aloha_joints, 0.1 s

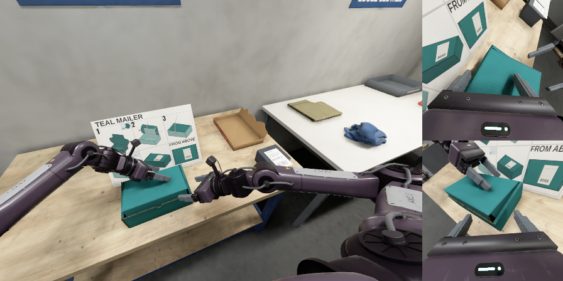R joints 40 67 -68 127 -20 -19 -98, 465 -76 112, 54 62 -58, 64 -74 -21, 96. L joints 69 31 -74 72 -60 17 -112, 581 19 97, 2 -71 -70, -87 -37 34, 97. Torso joints 734. Base. Head -21 41. Camera 135 -31 633, 70 -27 -66, -36 -93 0
[1.200, 0.549, -1.296, 1.249, -1.045, 0.305, -1.962, 0.88, 0.703, 1.177, -1.182, 2.215, -0.353, -0.336, -1.705, 0.87, 0.734, 0.000, 0.000, 0.000, -0.365, 0.718]

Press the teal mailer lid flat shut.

[1.207, 0.552, -1.331, 1.255, -1.019, 0.308, -2.075, 0.88, 0.720, 1.283, -1.148, 2.290, -0.383, -0.296, -1.664, 0.80, 0.734, 0.000, 0.000, 0.000, -0.364, 0.720]
